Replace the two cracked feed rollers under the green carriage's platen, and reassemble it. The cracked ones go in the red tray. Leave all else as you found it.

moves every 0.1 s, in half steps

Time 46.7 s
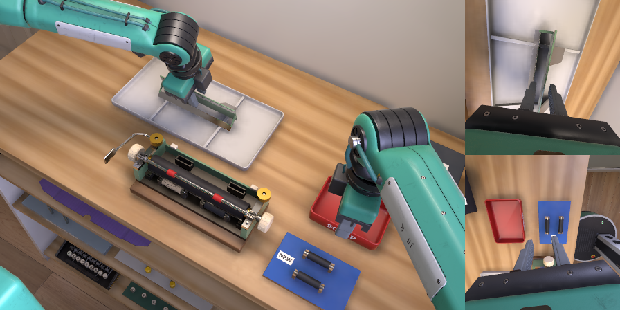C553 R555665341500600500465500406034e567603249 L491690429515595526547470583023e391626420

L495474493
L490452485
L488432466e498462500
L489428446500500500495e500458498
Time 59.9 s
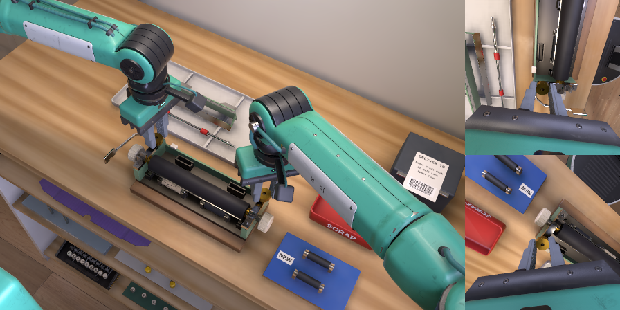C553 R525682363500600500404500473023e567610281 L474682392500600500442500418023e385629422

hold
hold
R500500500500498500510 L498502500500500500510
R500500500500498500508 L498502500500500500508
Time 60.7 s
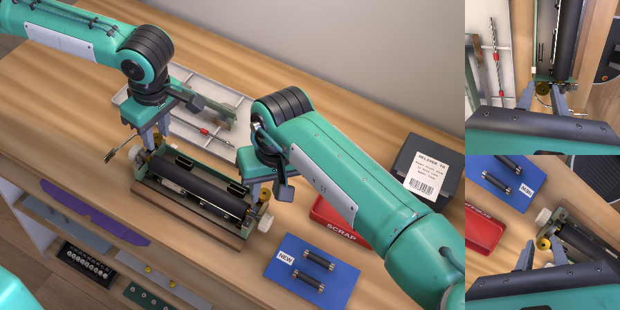C553 R526682363500600500403500478031e567610281 L474682392500600500438500422031e385629422

R498498498500588498500e497496506 L498498500500588500500e500496498
R496498499500608500500 L498500500500610500500
R496498499500612500500e497492506 L498498500500612500500
R498498500500614500500 L498498498500614500500
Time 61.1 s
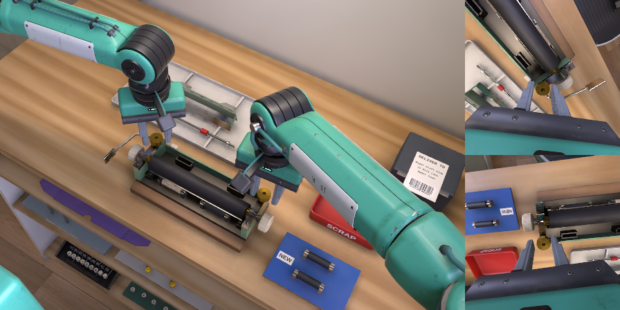C553 R526682363500600500415500552031e567609281 L474682392500600500401500488031e386629422

R498498500500614500500 L498498500500614498500e500496500
R498498498498614500500e497492506 L496500499498614498500
R496498497498614500500 L496498499500614500500
R496498499500614498500 L498498498500614500500
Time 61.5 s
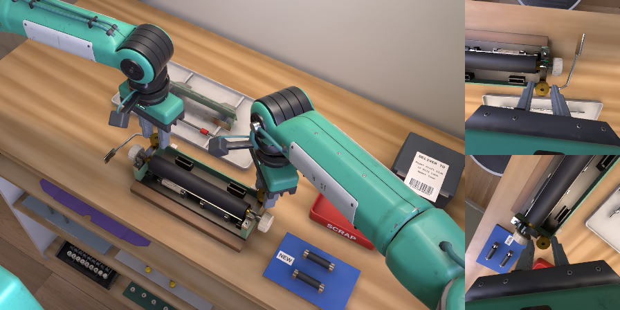C553 R526682363500600500482500598031e567607281 L474682392500600500425500566031e385628422

R498498500500614498500e497492506 L498498498500614500500
R498498500500612500500 L498500500500614500500
R498498500500612500500 L498498500500614498500e500496500
R498498498500614500500e495492507 L498498498500614498500
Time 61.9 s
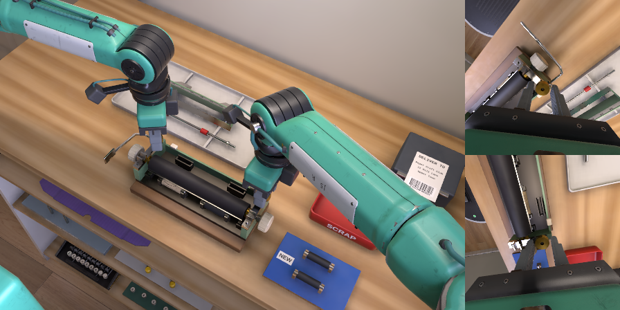C553 R526682363500600500560500580031e566606282 L474682392500600500498500600031e385628422

R498498498500614498500 L498498500500614500500
R496496499500614498500 L496498499500614500500
R496498499498612500500e497492508 L498498500500614498500
R498498500498612500500 L498498500500614498500
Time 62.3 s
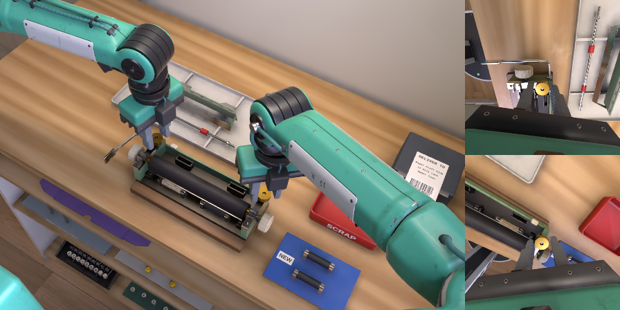C553 R526682363500600500600500510031e566604282 L474682392500600500573500568031e385628422

R498498500500612500500 L498500498500614498500e500498500
R498498498500614498500 L498500498500614500500
R498498498500614498500e495488507 L498498500502614500500
R496498499500612500500 L496498499500612498500
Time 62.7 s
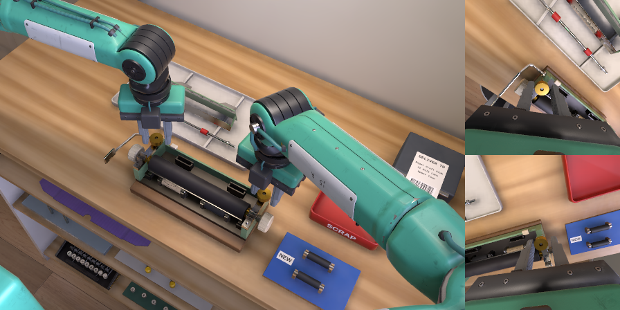C553 R526682363500600500581500441031e565602282 L474682392500600500600500503031e386627422

R496498499500614500500 L496498499500614498500e500496500
R498498498498614500500e495488507 L498498500500614500500
R498498498498614500500 L498498498500614500500
R498496500500614498500 L498498498500614498500
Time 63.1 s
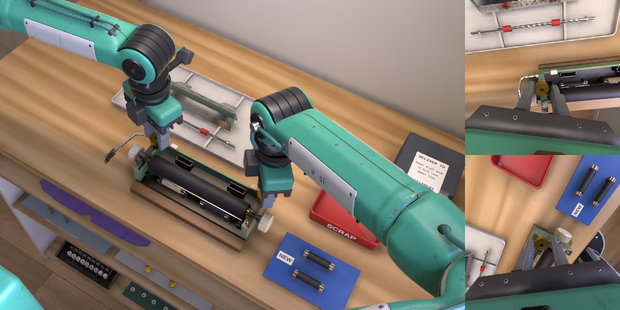C553 R526682363500600500501500400031e565599283 L474682392500600500561500421031e386626422

R498500500498614498500e495490509 L496500499500614498500
R498498500498612500500 L498498500500614498500
R496498499500604500500 L498498500500606500500
R496498497500568500500 L498498500500568500500
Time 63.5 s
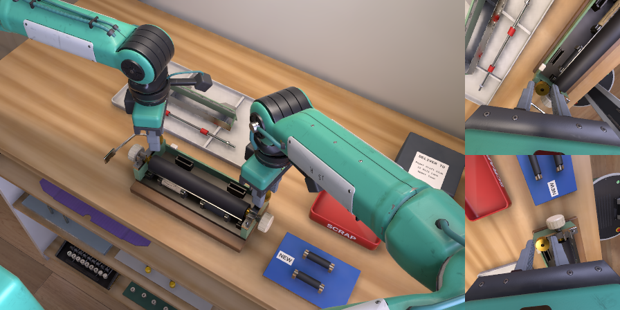C553 R526682363500600500431500428031e564597283 L474682392500600500488500401031e386627422

R498498498500526500500e495490507 L498498500500526500500
hold
R498496500500500498469 L496498499500500500469
hold
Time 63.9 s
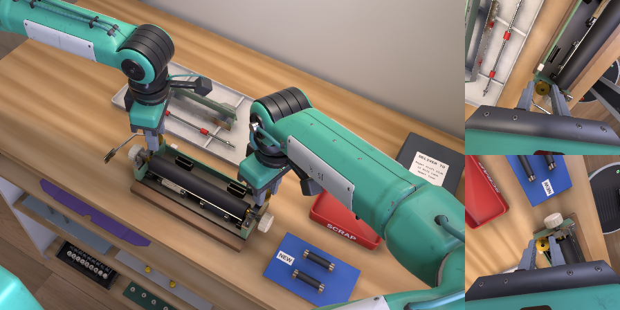C553 R526682363500600500427500431024e563596283 L474682392500600500483500401031e385627422

R498498500 L498498498
hold
hold
hold
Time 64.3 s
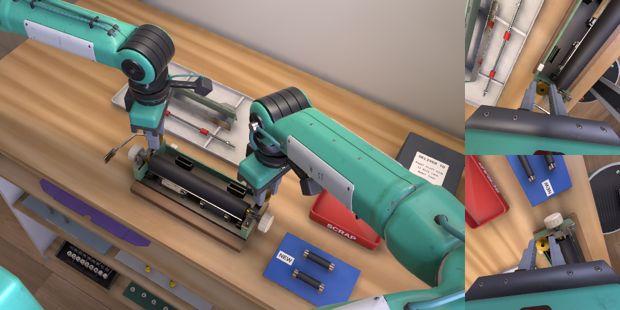C553 R526682363500600500428500431023e563596284 L474682392500600500484500401023e386627422

hold
hold
R498498500500492500500 L498498498500492498500
R498498500500454500500 L498498498500454500500e498494502
R498498500500412500500 L498498498500412500500
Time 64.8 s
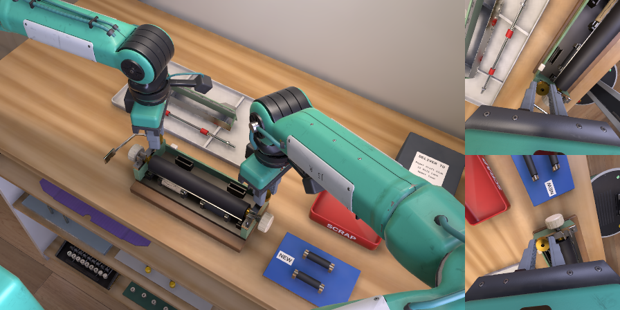C553 R526682363500600500437500422023e563596283 L474682392500600500497500400023e386627422

R498498500502390500500 L498498498500390500500
R496498499502384502500e506512499 L496498497500386500500
R496498497500386502500 L496498497500386500500
R496498497500386500500 L496498497500384500500
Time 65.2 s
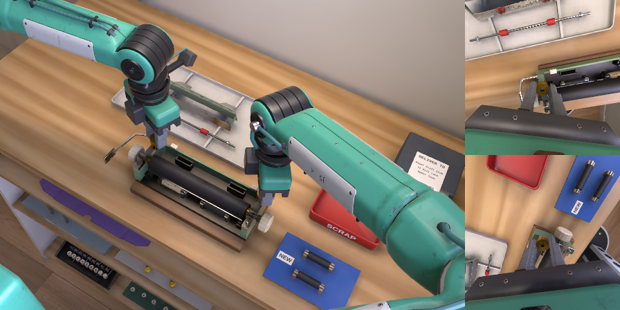C553 R526682363500600500514500401023e564599283 L474682392500600500570500429023e385627422

R497498496500386500500e504514501 L498498498500384500500e502502500
R497498496502386500500 L498498498500386500500
R497498496502384500500e502510500 L498498498500386500500
R497498494500386502500e499504504 L498498498500386500500e502502500
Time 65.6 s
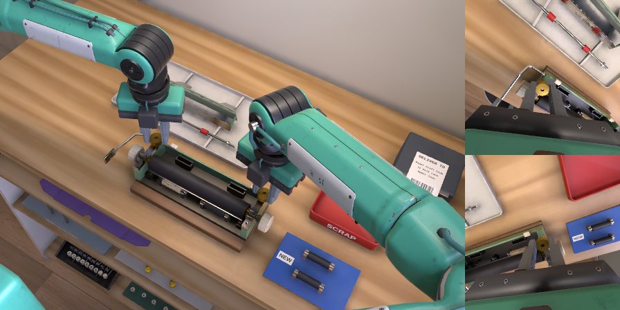C553 R526682364501600501577500436023e565602282 L474682392500600500600500495023e385627422

R499498494500386502500 L498498498498386500500
R499498494500386500500 L498498498498386500500
R499498494500386500500e502512502 L498498498500386502500e502500500
R501498492498386500500 L498498498500386502500
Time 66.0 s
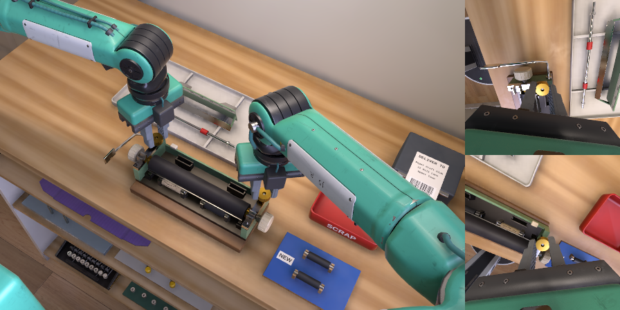C553 R525682364500600501597500524023e566603282 L473682392500600500563500577023e385627422

R501498492498386500500 L498498498500386502500
R503498492500386500500 L498498498500386500500e500504500
R503498494500384500500 L498498498500384500500
R503498494500384498500e502508502 L498498498500384500500e502500502
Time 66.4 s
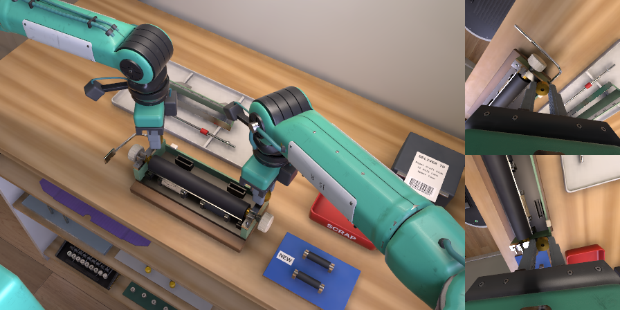C553 R525682363499600501547500588023e566606281 L473682392500600500485500599023e385628422

R505498495500386498500 L498498498498384500500
R505498495500386498500e499504504 L498498498498386500500
R504498497500386498500 L500498498498386500500
R504498497500386498500 L498498500500386500500e500504500
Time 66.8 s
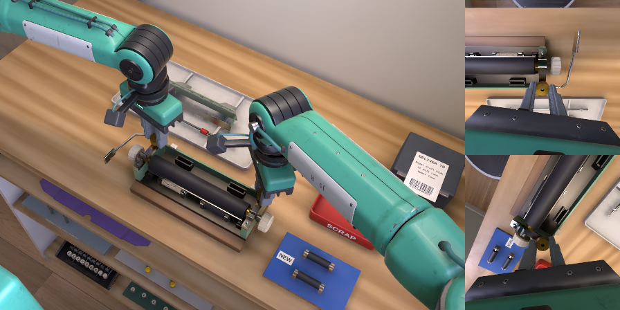C553 R525682363499600500466500594023e567607281 L473682392500600500417500555023e385628422

R504498497500386498500 L498498500500386500500
R504498499502386498500e500504502 L498498500500384500500e500500498
R504498499502386500500 L498498500500386500500
R504498499502386500500 L498498500498386500500
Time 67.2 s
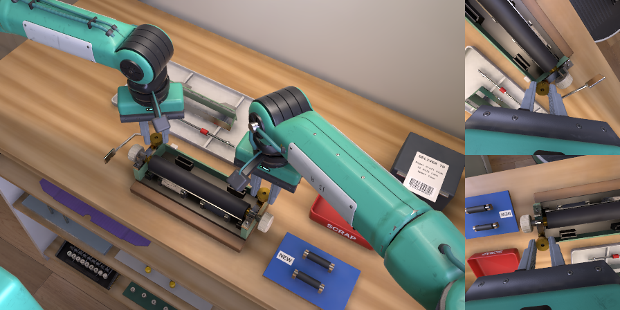C553 R525682363500600500408500538023e567609281 L474682392500600500403501475023e385628422

R502498500502386500500e499506504 L498498500498386500500e500502498
R502498500502394500500 L498498500500392502500
R500498500502432500500 L498498500500432502500
L498498500500474500500
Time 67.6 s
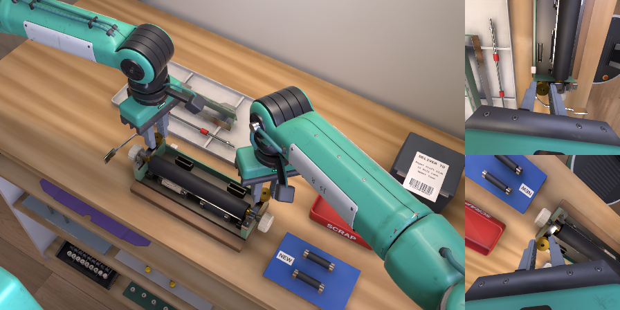C553 R526682363500600500405500470023e567610281 L474682392500600500442500419023e385629422

R500498500500496498500
hold
R500498500500500500510 L498498500500500500510
R500498500500500500508 L498498500500500500508
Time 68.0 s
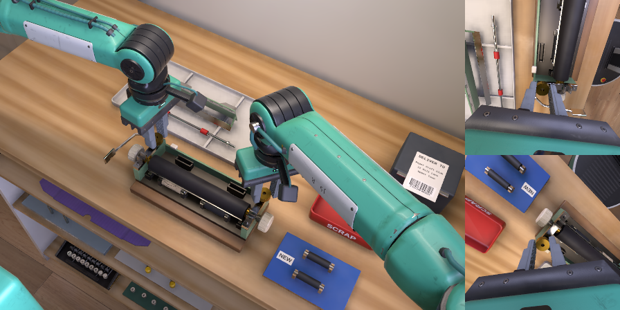C553 R526682363500600500405500467033e567610281 L474682392500600500444500417023e385629422

hold
hold
R496496499500508498500 L496498497500508500500
R496496499500548498500 L496498497500546500500
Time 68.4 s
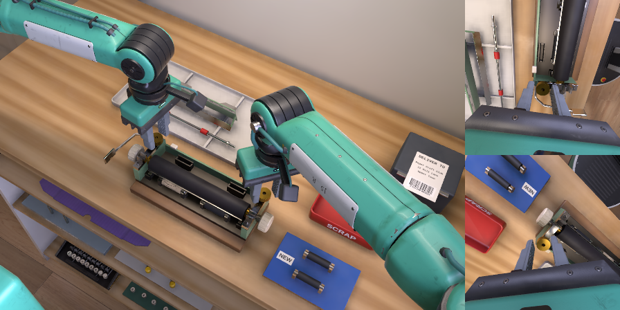C553 R526682363500600500405500469031e567610281 L474682392500600500442500419031e385629422

R498498500500590500500e497492504 L498500498500588500500e502498500
R498500498500610500500 L498500500500610500500
R498498498500614498500 L498498500500614500500
R496498497498614498500e497492508 L498498500500614498500e498498498
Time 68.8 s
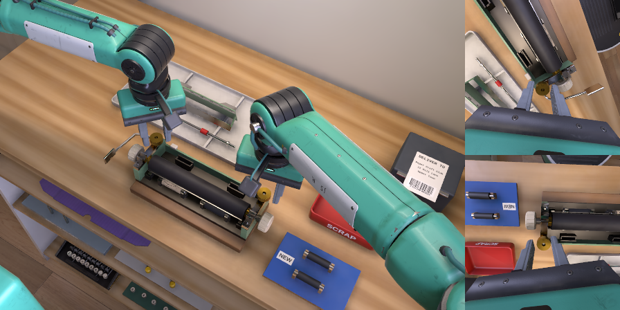C553 R526682363500600500408500540031e567609281 L474682392500600500403500477031e386629422

R498498500498614500500 L498498500500614498500
R498496500500614500500 L496498499500614500500
R498498500500614500500e497492504 L498498498500614500500
R498498500500614500500 L498498498500614500500
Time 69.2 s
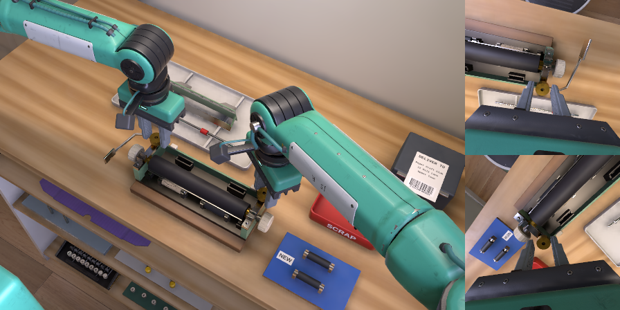C553 R526682363500600500468500595031e567607281 L474682392500600500417500556031e385628422

R496498499500616498500 L498498500500616500500e500498500
R496498497500614498500 L496498499500614500500
R498498498500614500500 L498498498500614500500
R498500498500614500500e498496502 L498500498500614500500e502498502
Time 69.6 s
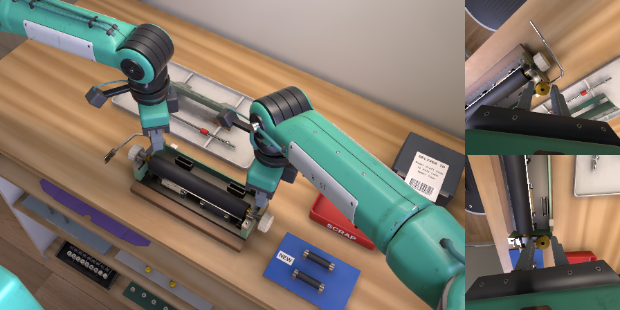C553 R526682363500600500539500592031e566606281 L474682392500600500476500597031e385628422

R498498500500614500500 L498498500500616498500
R496496499498614500500 L496498499500616498500
R498496500498616500500e497490506 L498498500500614500500e502498502
R498498500500614498500 L498498500500614500500
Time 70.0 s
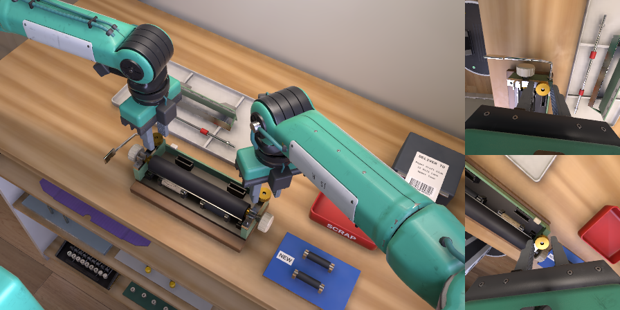C553 R526682363499600500595501532031e566604282 L474682392500600500557500582031e385627422

R498498498500614498500 L498498500500614500500
R496498497498614498500e495488509 L498498498500614498500
R498498500498614500500 L498498498500614498500e500496500
R498498500500614500500 L496498499500614498500
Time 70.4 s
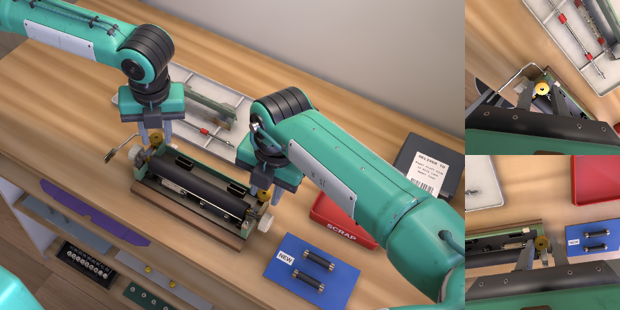C553 R526682363500600500582500442031e565601282 L474682392500600500600500503031e385627422

R498498500500614498500 L498498500500614500500
R498498498498614498500e495488509 L498498500500614500500
R498498500498614500500 L498498500500614498500
R498496500500616500500 L496498499500614498500e500494500
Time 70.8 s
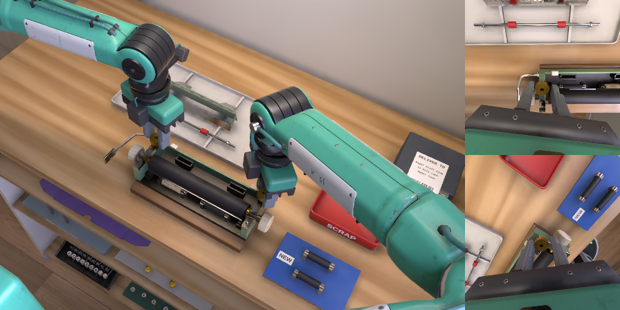C553 R526682363500600500523500403031e565599283 L474682392500600500577500436031e385627422

R496498497500616498500e495488507 L498498498500614498500
R496498497498614498500 L498498498500614500500
R496498499500606500500 L496500499500608500500
R498498500500568500500 L498500500500570500500
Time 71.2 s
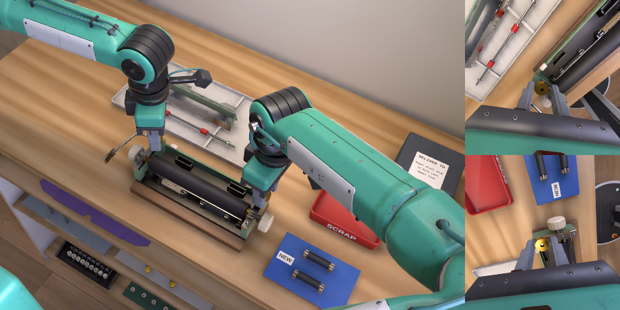C553 R526682363500600500436500423031e564597283 L474682392500600500495500400031e386627422

R498498500500526500500e495492507 L498498500
hold
R498496500500500500469 L496498499500500498469
hold
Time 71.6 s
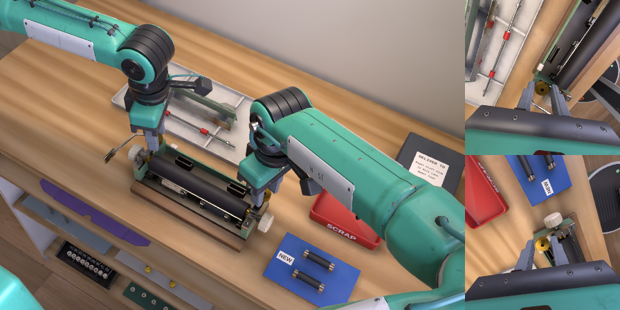C553 R526682363500600500427500431030e563596283 L474682392500600500483500401024e385627422

R498498498
hold
R498498498500492500500 L498498498500492500500
R498498498500452500500 L498498498500452500500
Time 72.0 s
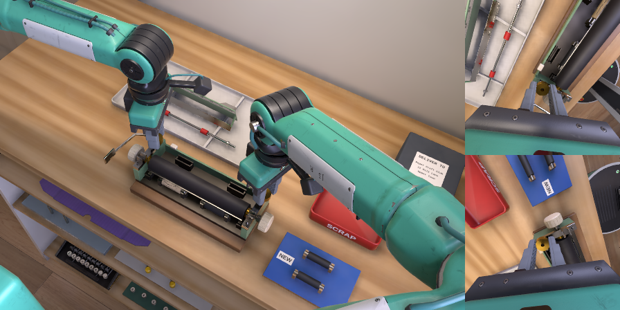C553 R526682363500600500429500430023e563596283 L474682392500600500485500401023e385627422

R498498498500410500500 L498498498500410500500e502498500
R498498498500390500500 L498498498500390502500
R496498497502386500500e504512503 L498498498500388502500
R496498497502384500500 L498498498500386500500
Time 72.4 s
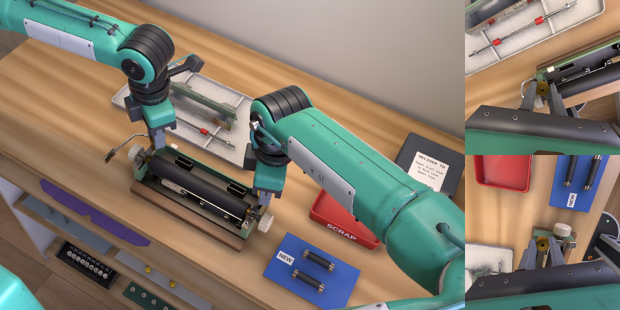C553 R526682363500600500493500400023e564599283 L474682392500600500554500416023e386626422

R497498496500384500500 L498498498500384500500
R497498496500386500500e502512502 L498498498500386500500
R497498496500386500500 L498498498500386500500
R497498494500386500500 L498498498500386500500e500500500
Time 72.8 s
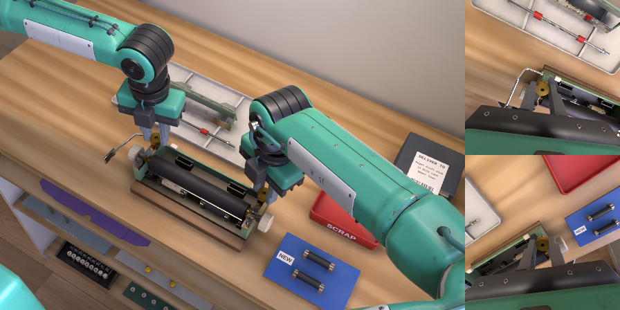C553 R526681363501600501569500428023e565601282 L474682392500600500599500484023e385628422

R499498494500386502500 L498498498500386500500
R499498494498384502500 L498498498500386500500
R499498492498384500500e502512500 L498498498500384502500e502502502
R501498494500386500500e500508502 L498498498500384502500
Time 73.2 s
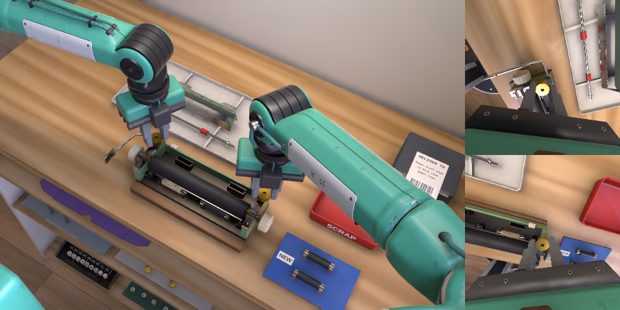C553 R525681363500600501600500503023e566603282 L474682392500600500578500563023e385627422

R501498494500386500500 L498498498500386500500
R501498494500386500500 L498498498500386502500
R501498494500384500500e502510502 L498498498500386502500e502502500
R503498494500384500500 L498498498500384500500
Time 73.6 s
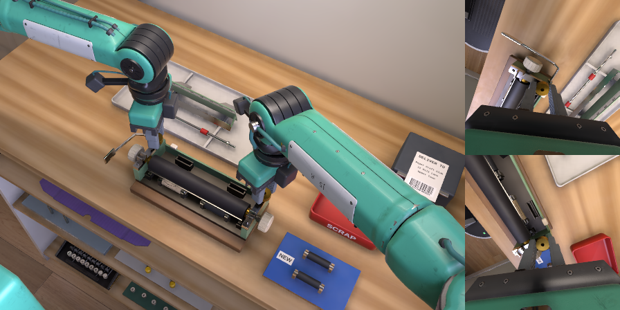C553 R525681363499600501565500576023e566606281 L473682392500600500506500600023e385627422

R503498494500386498500e499504504 L498498498500386500500
R503498494500386498500 L498498498500386500500
R503498494500386498500 L498498498500386500500e500502500
R503498494500386498500 L498498498500384500500
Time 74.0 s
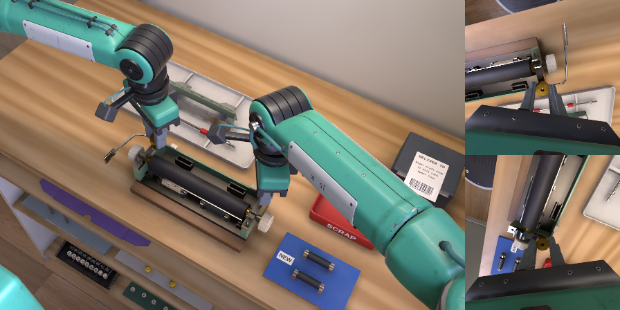C553 R525681363499600500497500600023e567607281 L473682392501600500438500578023e385628422

R503498496500386500500e502508500 L498498498500386502500e502498500
R503498496500386500500 L498498500500386502500
R503498496500386498500e499504504 L498498500500386500500
R503498496500386498500 L498498500500386500500
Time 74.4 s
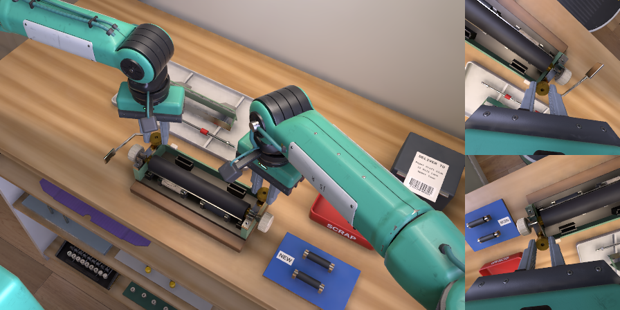C553 R525681363500600500418500557023e567608281 L474682392500600500400500496023e385628422

R503498496500386500500 L498498500500386500500e504500499
R503498496500386500500 L498498500500386500500
R502498498502394500500 L498498500500394500500
R500498498500432500500 L498498500500432502500
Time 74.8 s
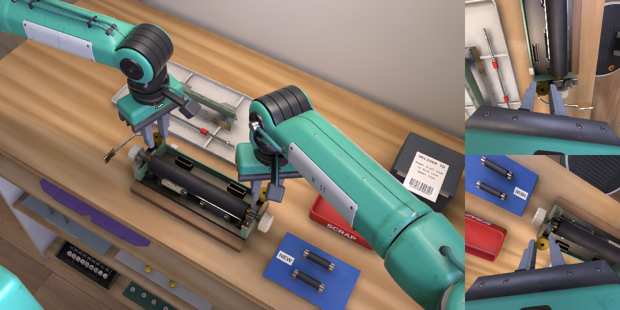C553 R525681363500600500402500479023e567610281 L474682392501600500435500424023e385629422

R500498498500474500500 L498498498500474502500
hold
L498498498500500500500
R500498498500500500510 L498498498500500500510
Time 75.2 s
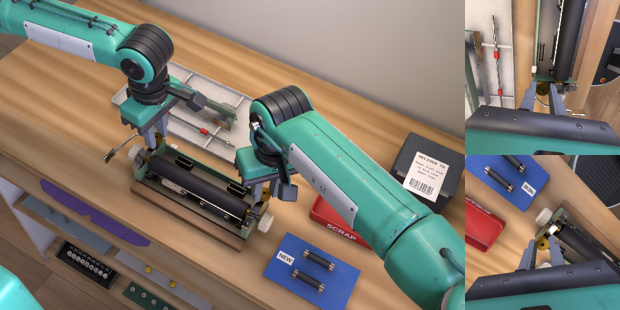C553 R525681363500600500405500467023e567610281 L474682392500600500444500417023e385629422

R500498498500500500508 L498498500500500500508
hold
hold
R496498499500508500500 L496498497500508500500
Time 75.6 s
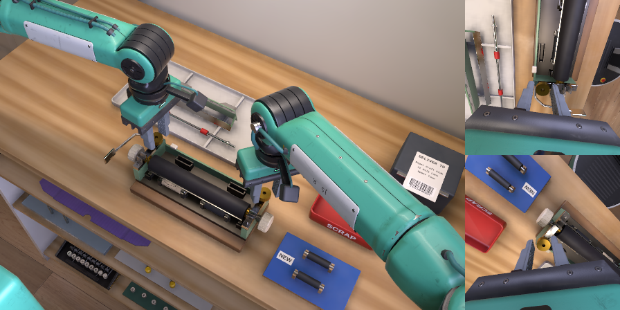C553 R526681363500600500405500467031e567610281 L474682392500600500444500417031e385629422

R496498499500548498500e497492506 L498498498500546500500e502496500
R498498498498590498500 L498498500500588500500
R498496498498610500500 L498498500500610500500
R498498500500612500500e497492504 L498498500500614498500e500498500
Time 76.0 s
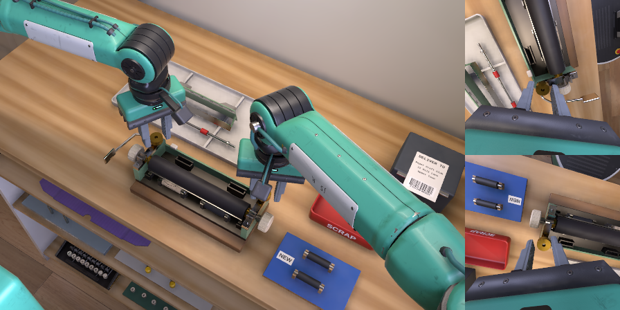C553 R526681362500600499402500520031e567609281 L474682392500600500410500457031e386628422

R498498500500614498500 L498498498500616498500
R496496499500614498500 L496498499500614500500
R496498499500616500500e497494506 L496498499500614500500
R498500500500616500500 L498498500500614500500
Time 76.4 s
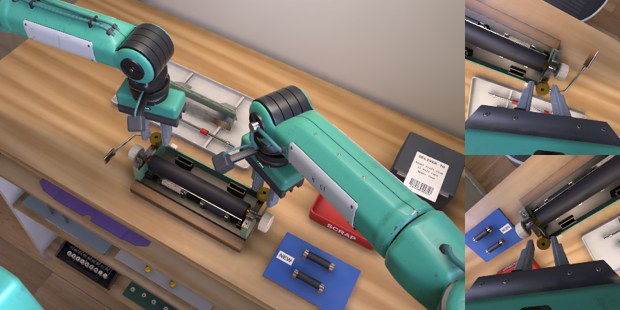C553 R526681363500600500449500586031e567608281 L474682392500600500408500538031e385628422

R498498500500614500500 L498498498500616500500e500498500
R498496498500614500500 L498500498500616500500
R498498498500614500500 L498500500500614500500
R498500498498616500500e495496507 L498500500500614500500e500498498
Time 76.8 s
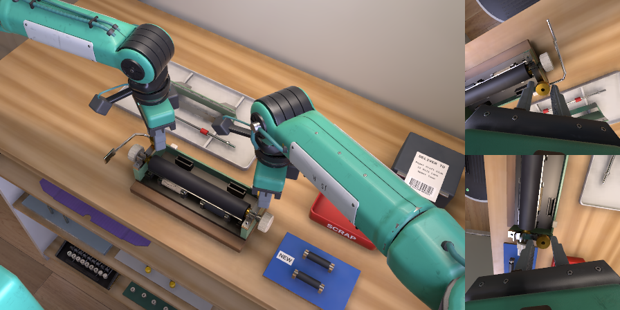C553 R526681363500600500530500596031e567606281 L474682392500600500466500594031e386628422

R498498500498616498500 L498496500500614498500
R496496499500614498500 L496496499500614498500
R496496499500612498500e497490504 L496498499500614500500e500498500
R498498500500614500500 L498500498500614500500
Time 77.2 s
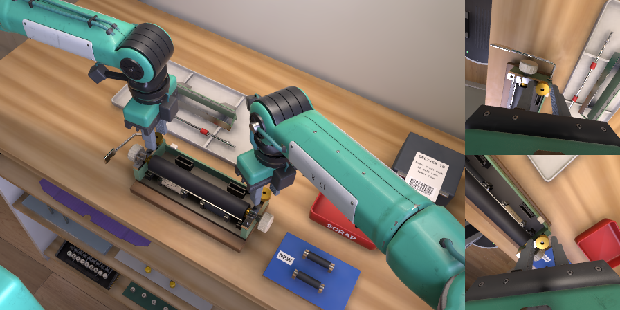C553 R526681363500600500586500551031e566604281 L474682392500600500538500593031e385627422

R498498500500614500500 L498498498500614500500
R498498500500616500500e497492504 L498498500500616498500
R498498500498614498500 L498498500500614498500
R496498499498614498500e495486509 L498498500500614498500e502496500
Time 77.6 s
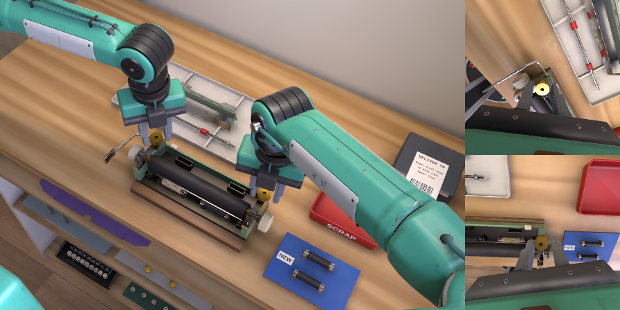C553 R526681363500600500592500460031e565602282 L474682392500600500597500524031e385628422

R496498497500614500500 L498498500500614500500
R498498498500614500500 L498498500500614500500
R498498498498614500500e495488507 L498498498500614498500e500500500
R498498500498614498500 L498498498500614498500
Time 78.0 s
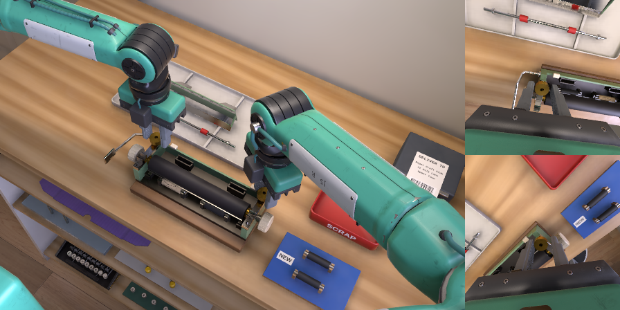C553 R526682362500600500533500406031e565600282 L474682392500600500583500444031e385627422

R498496502500614498500 L496498499500616498500
R496498499500614498500e495488507 L496498499500614500500e500500500
R498498498498614500500 L498498500500614500500
R498498498498608500500 L498498500500608498500
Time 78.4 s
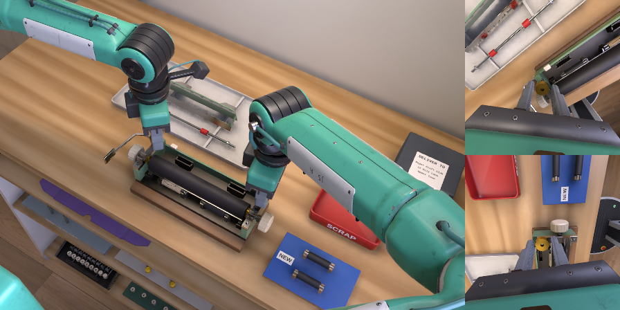C553 R526681363500600500452500412031e564597283 L474682392500600500514500401031e386627422

R498498500500570500500 L498500500500568498500
L498498500500526500500
hold
R498498498500500500469 L498498498500500500469
